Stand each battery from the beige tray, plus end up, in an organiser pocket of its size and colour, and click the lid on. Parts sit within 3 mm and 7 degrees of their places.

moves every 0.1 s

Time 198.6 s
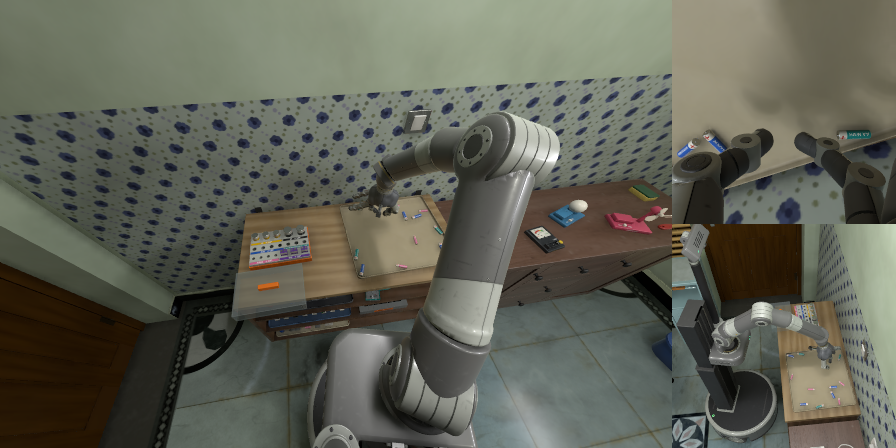C551 R547681414507597525405499532022t500476676i530622659m500521678r470625657e563551324

R493501508499482500500
R493501508500482500500
R492501508500482500500
R493500508500482500500
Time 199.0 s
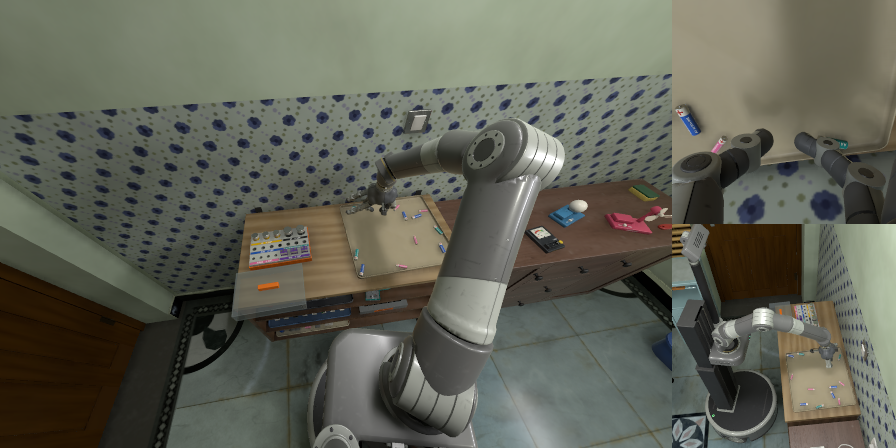C551 R544681417501597525400500504022t500476676i530622659m500521678r470625657e568554325

R492501508499481500500
R493501508499481500500
R493501508500482500500
R493501508500482500500
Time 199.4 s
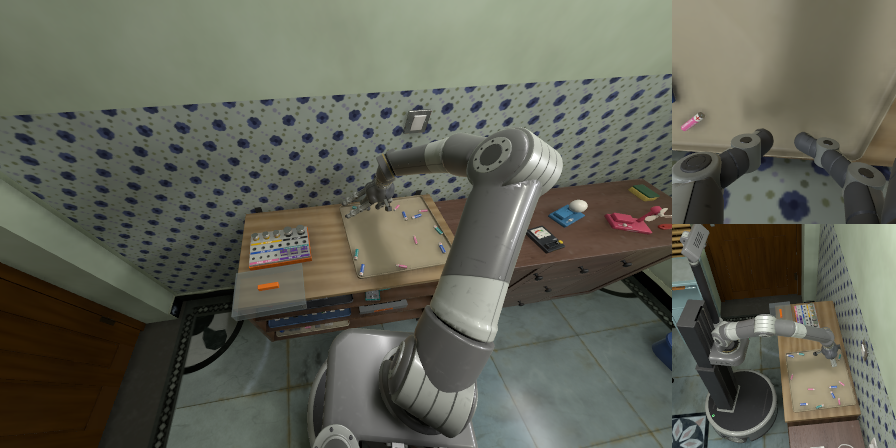C551 R541682421494597523403500476022t500476676i530622659m500521678r470625657e573560328

R492501508499482500500
R493501508499483500500
R496501505500490500500
hold
